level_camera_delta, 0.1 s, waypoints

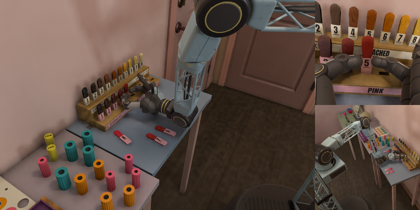R -100 594 872, -84 5 53, 53 -8 84, 15, tips 0 -21 158, 30 102 174, 0 17 160, -30 100 174. Camera 1464, 3 60 80, 100 -5 0

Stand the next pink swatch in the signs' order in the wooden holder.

R500507500500500500486t500506497i500506496m500492497r500500500
